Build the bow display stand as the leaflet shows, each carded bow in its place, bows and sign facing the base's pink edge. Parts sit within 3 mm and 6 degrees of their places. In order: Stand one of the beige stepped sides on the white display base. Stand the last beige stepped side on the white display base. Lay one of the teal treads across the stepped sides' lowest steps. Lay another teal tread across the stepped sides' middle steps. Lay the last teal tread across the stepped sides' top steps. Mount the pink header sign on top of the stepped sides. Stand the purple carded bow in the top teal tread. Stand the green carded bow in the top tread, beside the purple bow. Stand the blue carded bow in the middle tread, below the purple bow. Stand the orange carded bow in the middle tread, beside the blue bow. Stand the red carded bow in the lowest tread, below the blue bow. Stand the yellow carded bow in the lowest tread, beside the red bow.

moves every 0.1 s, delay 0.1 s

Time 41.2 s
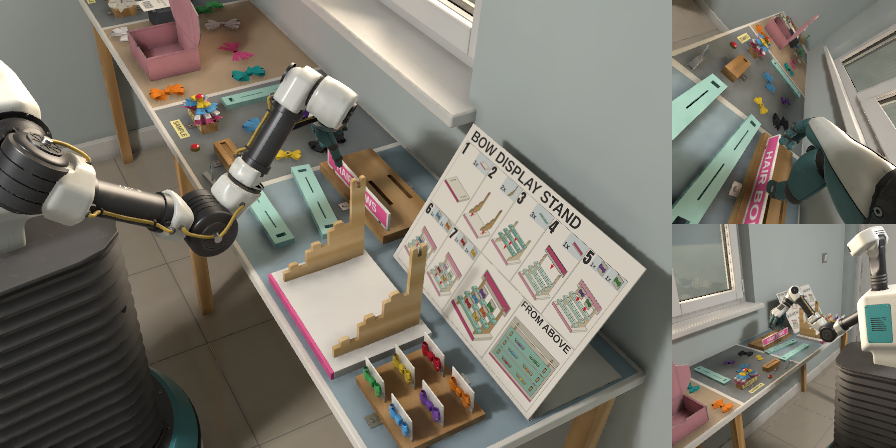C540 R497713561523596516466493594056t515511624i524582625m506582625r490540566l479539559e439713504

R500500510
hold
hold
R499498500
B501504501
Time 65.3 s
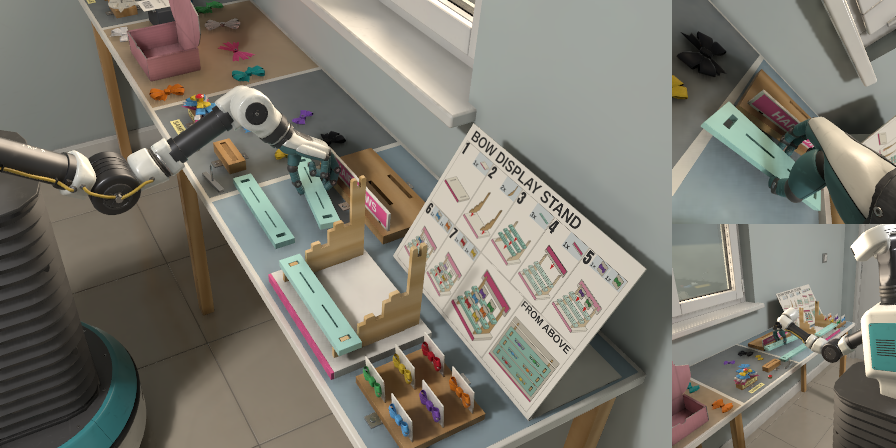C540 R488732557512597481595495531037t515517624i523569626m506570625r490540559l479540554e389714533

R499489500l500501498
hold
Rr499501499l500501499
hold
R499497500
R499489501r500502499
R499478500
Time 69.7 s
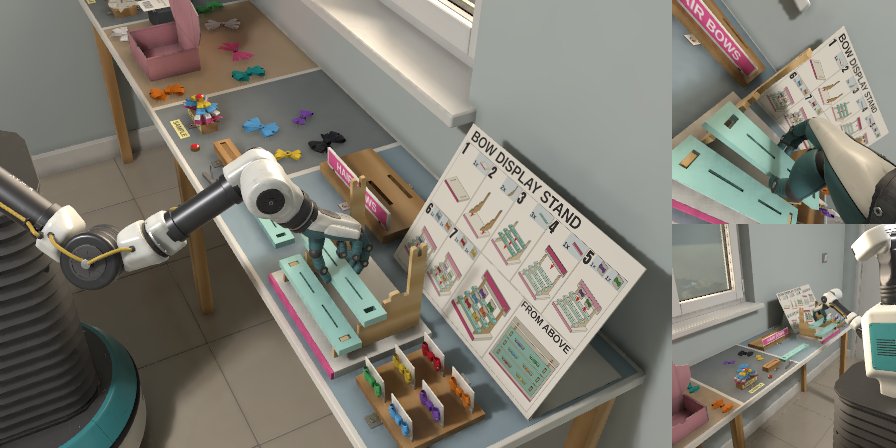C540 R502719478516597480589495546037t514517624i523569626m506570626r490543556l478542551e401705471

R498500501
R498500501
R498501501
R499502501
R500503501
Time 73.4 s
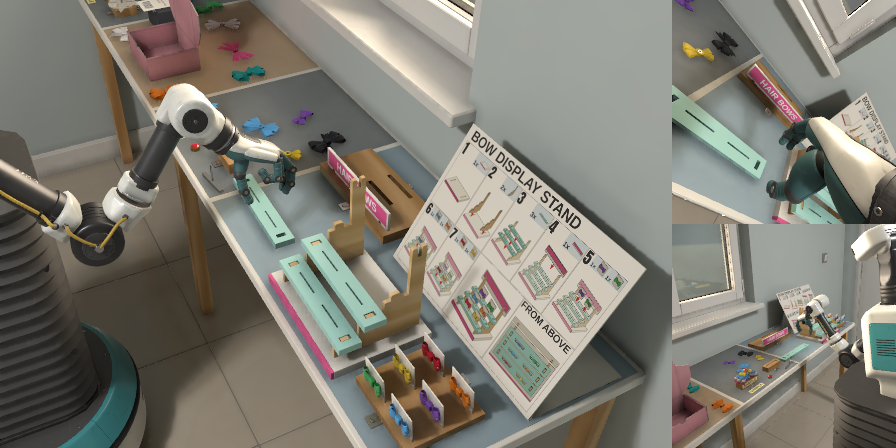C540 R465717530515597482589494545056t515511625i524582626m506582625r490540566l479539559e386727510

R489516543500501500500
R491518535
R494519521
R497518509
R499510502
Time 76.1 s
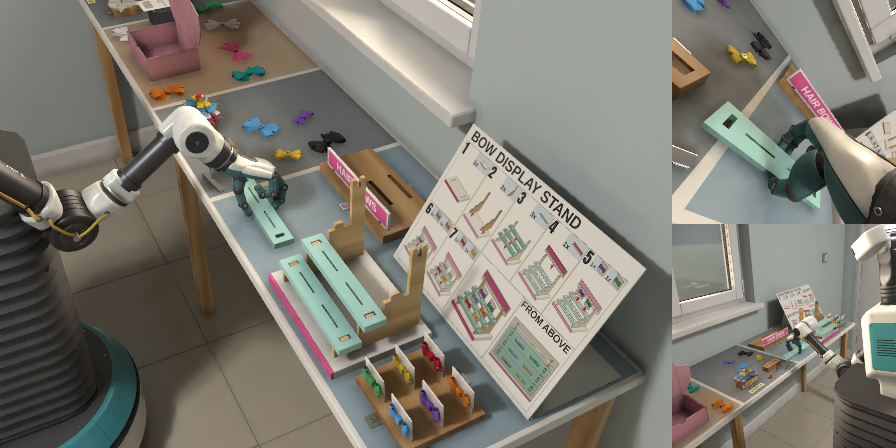C540 R461740548515597482590495544041t514516625i524571626m506572625r490540566l479539559e367733527

Rt501501500i500498500m500499500
Rt501506499i500497499m500499499
Rt501511498i499495498m500497498r500500497l500501498
Rt502514498i499494498m500495498l501500497
R498496500r500500497l501501497
R499490500i499493499m500495499r500500497l501501498
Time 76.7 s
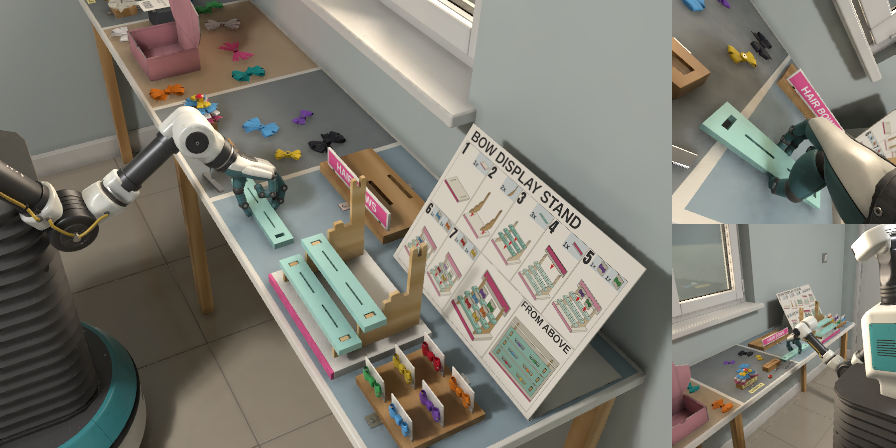C540 R461740548514597482590495544038t514517624i524569625m506570625r490540563l479539557e367733527

R499482501t501513498r500500497l500500498
R499476501r500500497l500500498
R499475501t500512499r500500497l500500498
R499479500t501513498l500501498
R499486500r500501498l500501498
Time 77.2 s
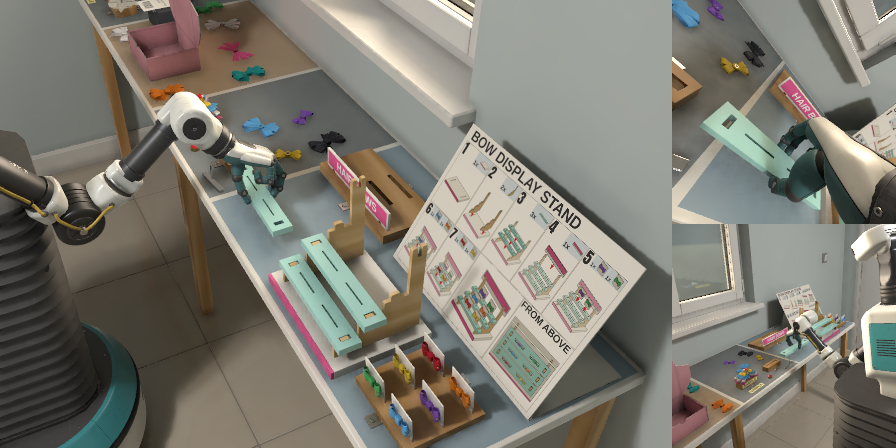C540 R461731548515597482590495544038t514517625i523569626m506570625r490540559l479540554e370731529

R498493500l500501498
Rt501513498r500501498
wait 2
Rr499502499
hold
R500499501
hold
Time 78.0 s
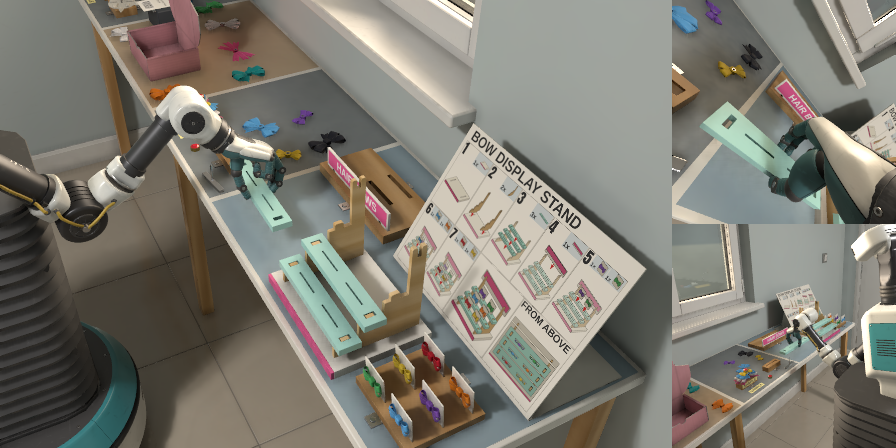C540 R461729548515597482590495544037t514517624i523569626m506570625r490543556l478541551e371730530

hold
hold
R499487500
R499475499
R502462492500500500500
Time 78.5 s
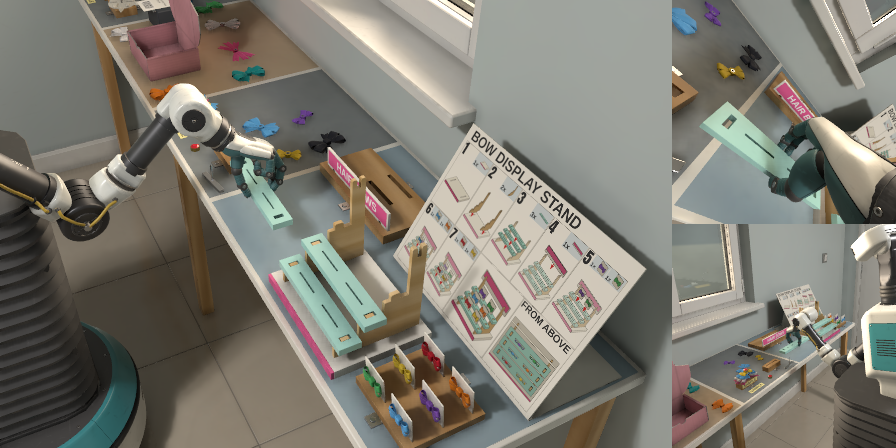C540 R461727548515597482590495544037t514517624i523569626m506570625r490543556l478541551e372729530

R505457483
R510461469
R513471457
R516478450
R518480449
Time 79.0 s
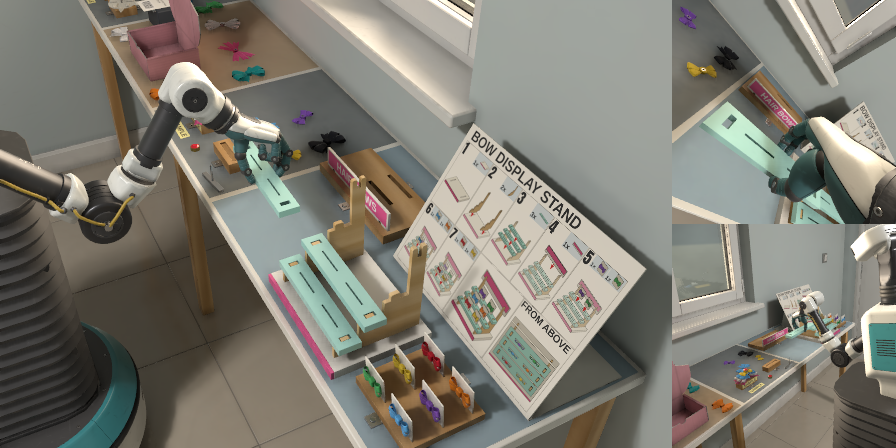C540 R466709533515597482590495544037t514517624i523569626m506570625r490543556l478541551e387723521

R521481449
R524483451
R528487453499499500500
R532490455
R536492458
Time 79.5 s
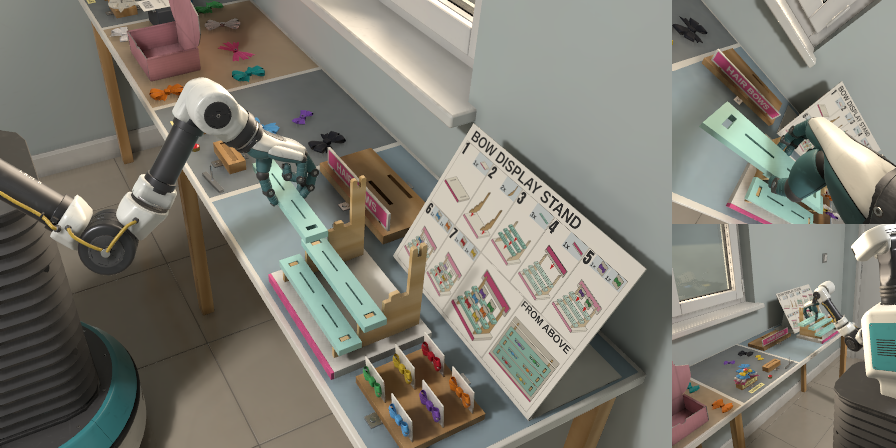C540 R480702507514597481589496545037t514517624i523569626m506570625r490543556l478541551e400714490

R539494460
R541497462
R542499464
R539504470499500499500
R534509478
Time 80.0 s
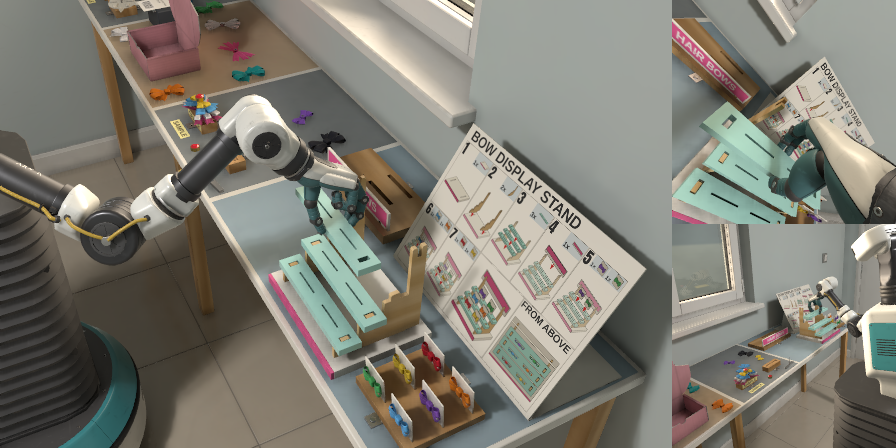C540 R502701487513597482589496545037t514517624i523569626m506570625r490543556l478541551e407699481

R523515489
R513516499
R505510503
hold
hold
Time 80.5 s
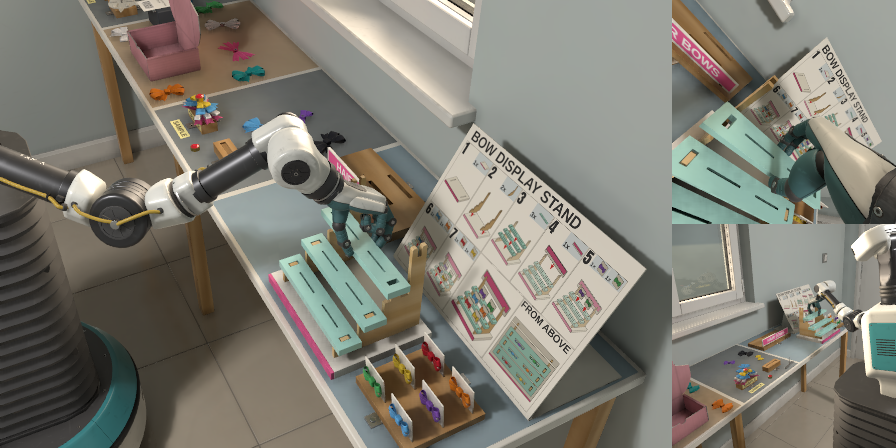C540 R512708482514597481589496545037t514517624i523569626m506570625r490543556l478541551e411693485

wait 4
R498498501
hold
hold
hold
R499500502t500513498i500493498
R499502502
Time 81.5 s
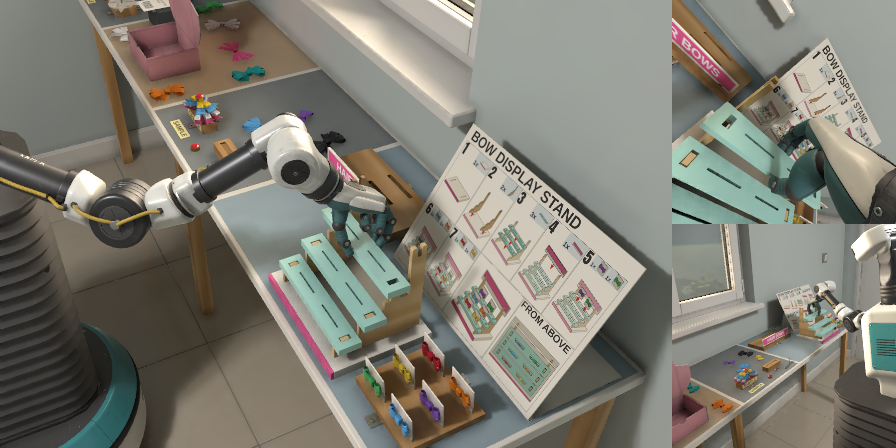C540 R512708483514597481589496545037t514517624i523569626m506570625r490543556l478541551e411693485

R499503502
R499502501
R499501501
R499500500
R499500500
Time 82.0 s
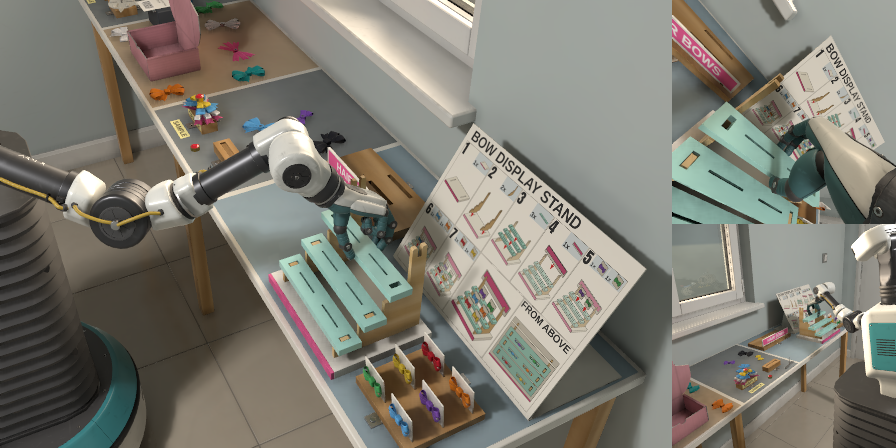C540 R512711483514597481589496545037t514517624i524569625m506570625r490543556l478541551e411694486

R499499499
R498499500500500499500
R498499501
R498500501
R498500501
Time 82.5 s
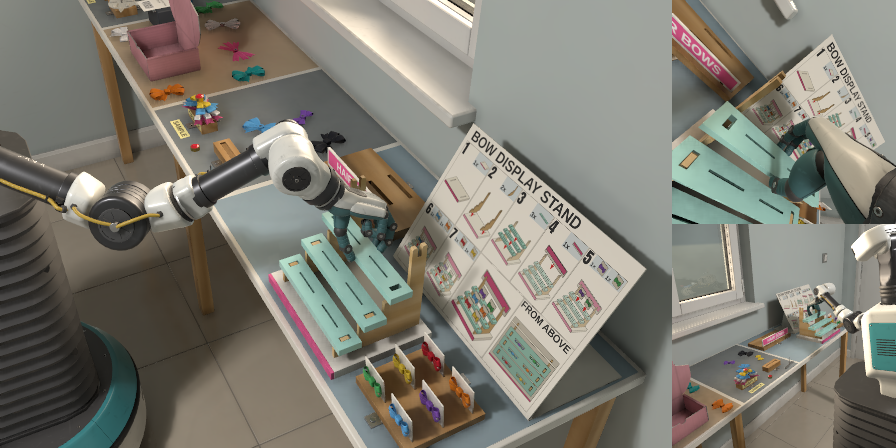C540 R512711483515597481589495545037t514517624i524569625m506570625r490543556l478541551e411694485

R498502501
R499503501
R499503501
R499502501
R499500501t502513498
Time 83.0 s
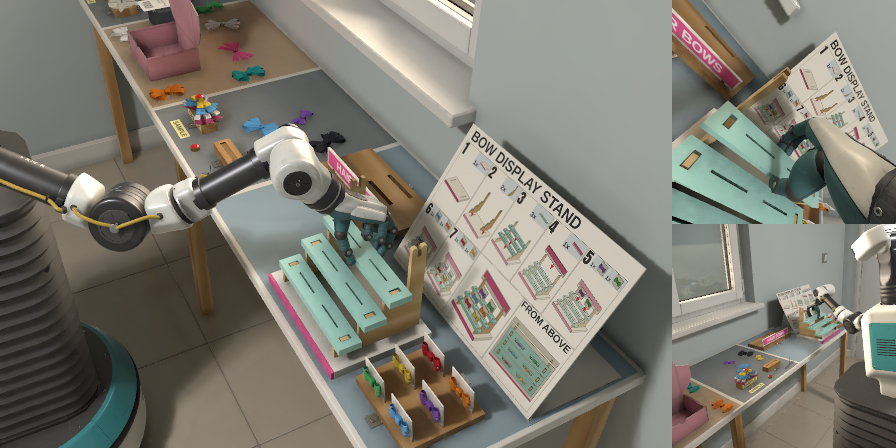C540 R512714483515597481589495545037t514517624i524569625m506570625r490543556l478541551e410695485

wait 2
Rt501510499i499495499m500496499
Rt500503500i500498500m500499500
R498496501t500499500i500501500m500501500
Rt500497500i500503500m500503500
Rt500495500i500505500m500505500
R498498500t500493500i500510500m500509500r500500503l500499502
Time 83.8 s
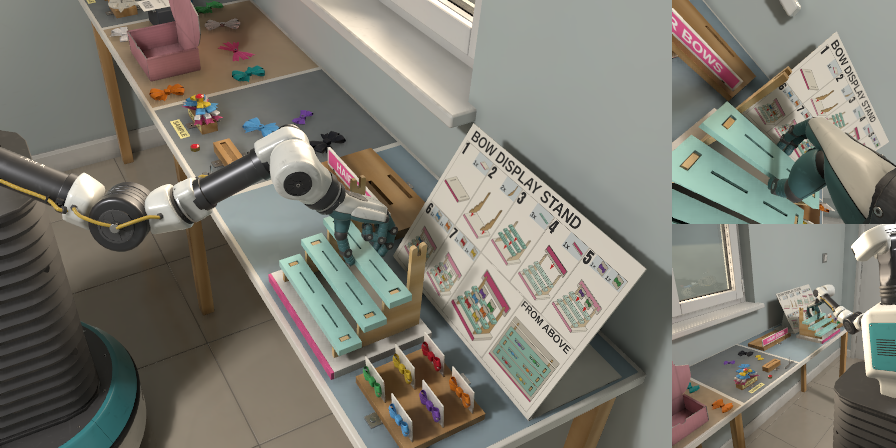C540 R513714483515597481589495545041t514515625i524571626m506571625r490543556l478541551e410695485

Rt500498500r500499504l501498505
Rt501501500r500498507l500499504
Rr500499504
Rt500502500r500501503l500500502
R498493500r500500502
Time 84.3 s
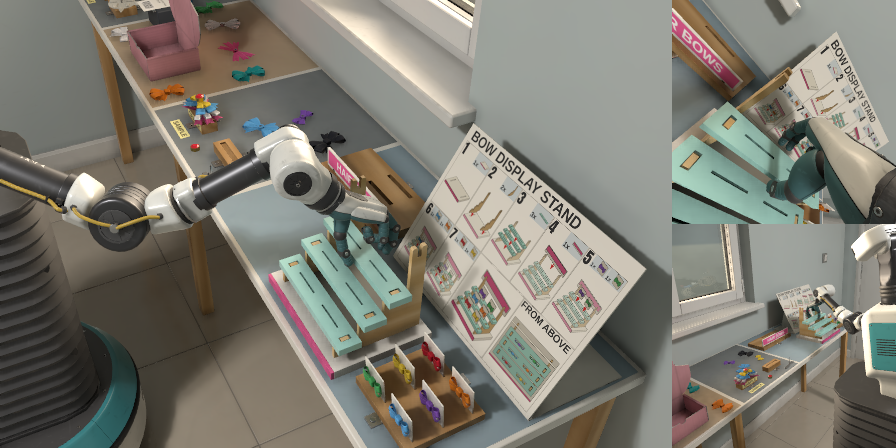C540 R512714483515597481589495545054t515512625i524581626m506580625r490541562l478540556e410695485

R498483500i499500500r500500502
R497471501t500512500i499488500m500488500r500499503l501499503
R494461503r500499502
R494457511t500512500i500487500m500487500
R496457523500500499500m500494500
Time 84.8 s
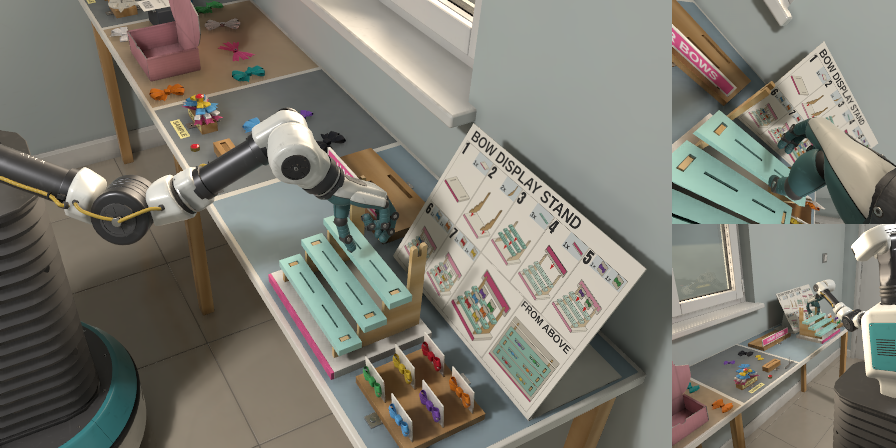C540 R512704484515597481589495545036t515521625i523572626m506571626r490541566l479539559e412691486

R497460535t500504500i500495500m500495500
R497464541499500499500i500498500m500499500
R495472546499499499500t501505499i500496499m500497499r500500499l500500499
R493485550499499498500t500501500i500499500m500499500r501500500l500501500
R492498553t500502500m500499500r500500501
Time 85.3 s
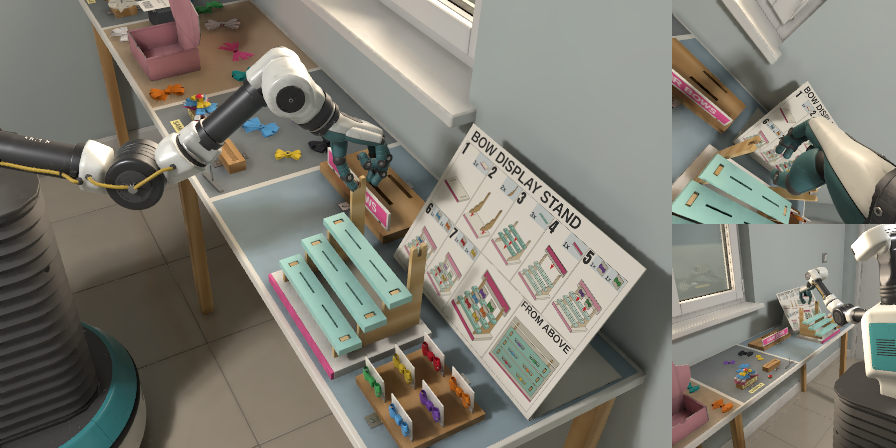C540 R510685501517597480589494546020t515528625i524564626m506564625r490540566l479539560e416683500

R491509554499500499500i500501500r500500501
R492515552500500498500
R494520550500500498500
R496524548
R499529545499500499500
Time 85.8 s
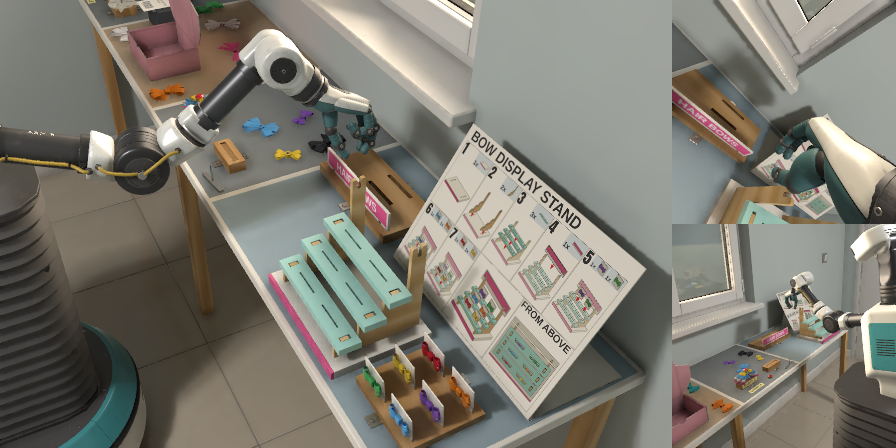C540 R507691528520596480588492546018t515530625i524563625m506563625r490540567l479540560e411689517

R502534542499500498500
R505538539
R506539534500500498500
R506539529500500498500
R503534521500499498500
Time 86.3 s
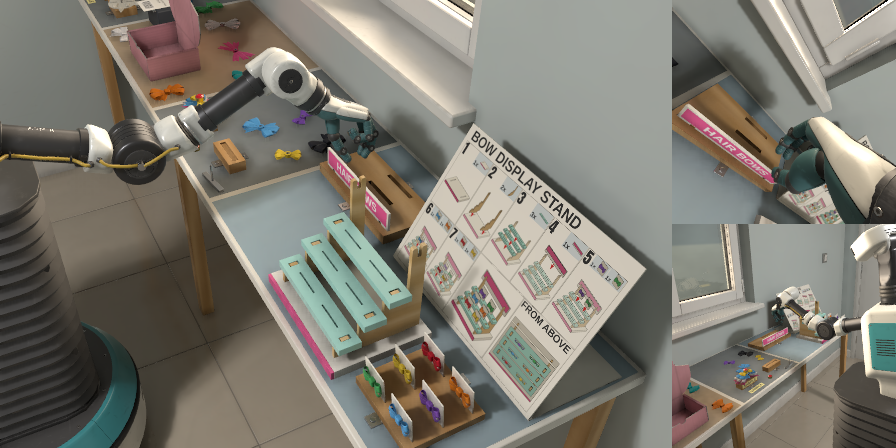C540 R509710550522595478588490546018t515530625i524563625m506563625r490540567l479540560e406693529

R501525511
R499516504500500499500
hold
hold
hold
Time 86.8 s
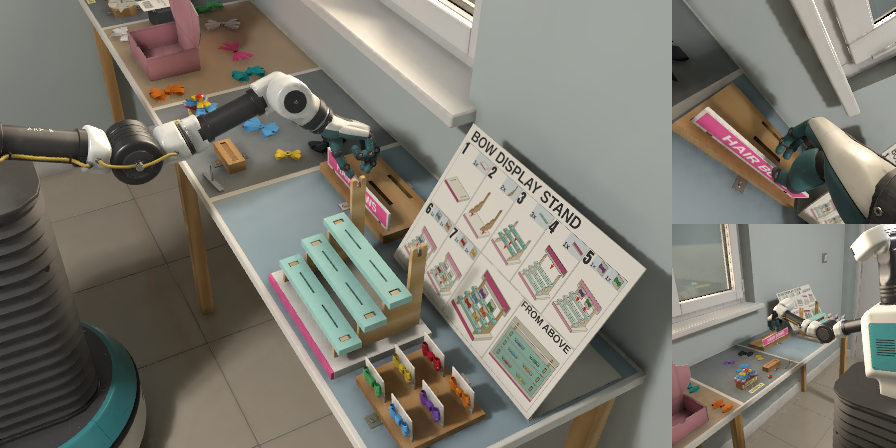C540 R510722556523595478588489546018t515530625i524563625m506563625r490540567l479540560e404695532

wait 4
R499498499
hold
hold
hold
R498506500
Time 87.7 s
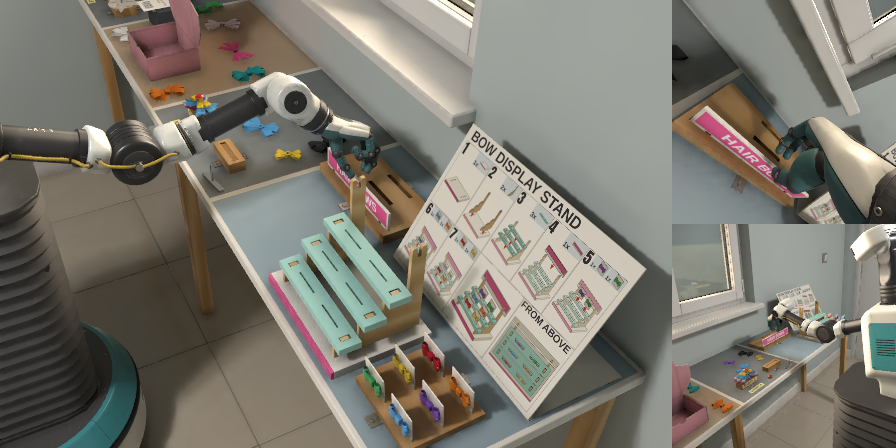C540 R510722555523595478588489546018t515530625i524563625m506563625r490540567l479540560e404695532

R498514500499500500500
R498517499
R499512500t500506500i500495500m500495500
R499508500
R498504500t500506500i500495500m500495500
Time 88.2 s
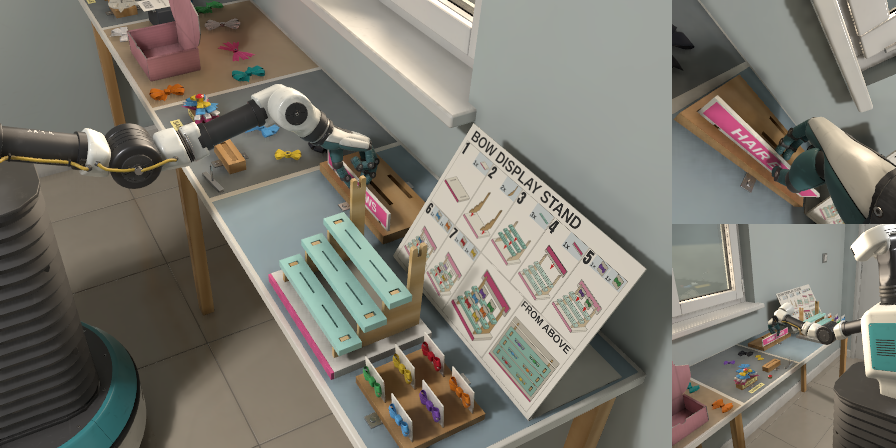C540 R510729555523595478588489546013t515533625i524561625m506561626r490540567l479540560e403697531

R498502500t500506500i500495500m500494500
Rt500505500i500495500m500495500
Ri500495500
Rt500503499m500498499
Rt500509497i499497499m500496498r500500499l500500499
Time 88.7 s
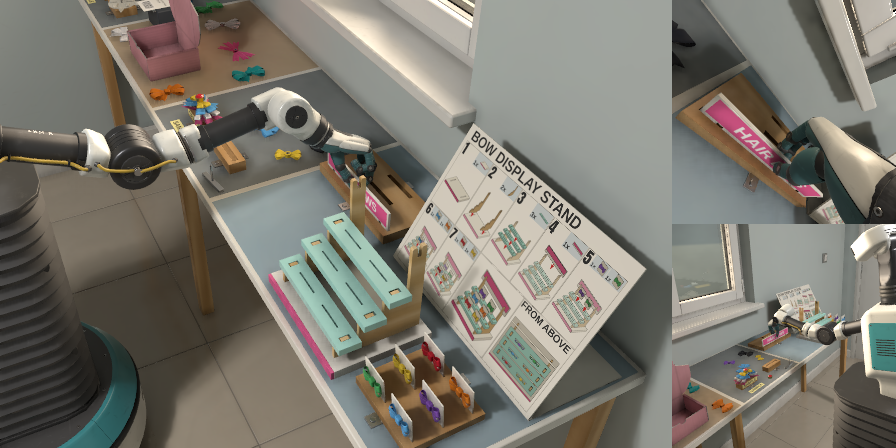C540 R510730555523595478588489546003t515537626i524555626m507556626r490540567l479540560e403698531

Rt501515495i499495498m499494497r500500497l500500497
Rt502518494i498494497m499492496l501500497
Ri498493497r500500497
R498497500r500500497l501501498
R498492500r500500497l500500498
R498486500r500500497l500500498
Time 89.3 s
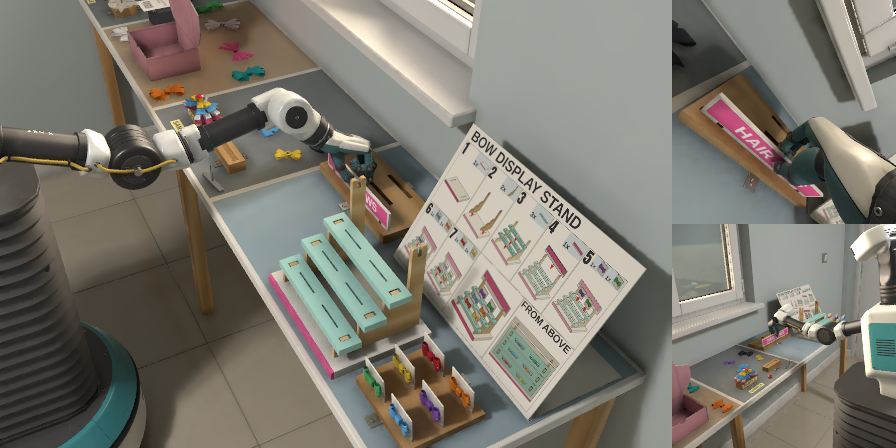C540 R510731555523595478588489546001t515539625i523555626m506555626r490540563l479540556e403698531

R499480500r500500497l500500498
R499478500
R498480500r500501497l500501498
R498485501
R498491501
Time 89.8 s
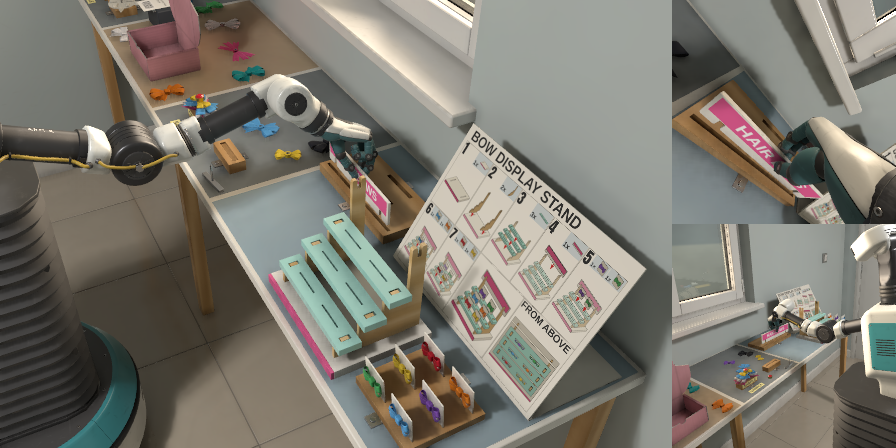C540 R510723555523595478588489546001t515539625i523555626m506555626r490540559l479540553e404695531

Rr499501499l500501498
hold
hold
R498489499r500501499
R498479499
